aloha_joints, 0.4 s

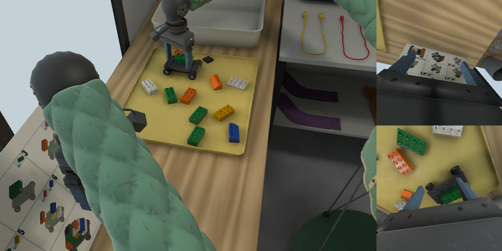R joints 117 51 -119 102 -75 80 -16, 782 -316 83, 0 0 -100, 88 -47 0, 79. L joints 119 51 -99 96 109 -101 45, 775 321 288, 0 0 -100, 0 100 0, 110. Torso joints 452. Camera 539 631 780, 15 -67 -73, -98 -20 -3
[2.070, 0.894, -1.728, 1.672, 1.899, -1.769, 0.787, 1.00, 2.049, 0.894, -2.069, 1.788, -1.313, 1.395, -0.285, 0.72, 0.452]

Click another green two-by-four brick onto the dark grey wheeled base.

[2.071, 0.895, -1.728, 1.674, 1.899, -1.769, 0.787, 1.00, 2.029, 0.760, -2.085, 1.787, -1.290, 1.327, 0.331, 0.72, 0.451]
